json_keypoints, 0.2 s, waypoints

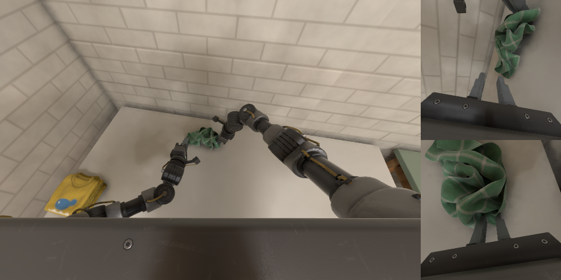R 605 -52 816, 12 29 -95, 93 -38 0, 20. L 536 123 898, 93 -14 -34, -33 5 -94, 27. Base. Head 0 57. Camera 118 0 1572, 54 0 -84, 0 -100 0
{"right": {"points": [590.4, -86.7, 929.7, 586.1, -44.7, 815.6, 623.3, -59.9, 815.7]}, "left": {"points": [424.7, 139.3, 938.1, 528.6, 123.7, 875.5, 544.3, 121.4, 920.0]}, "base": [0.0, 0.0, 0.000], "head": [0.002, 0.999]}

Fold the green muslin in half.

{"right": {"points": [589.5, -86.6, 924.6, 586.6, -45.2, 810.5, 621.0, -59.3, 810.5]}, "left": {"points": [425.9, 139.3, 937.6, 529.7, 123.7, 874.9, 545.5, 121.4, 919.3]}}
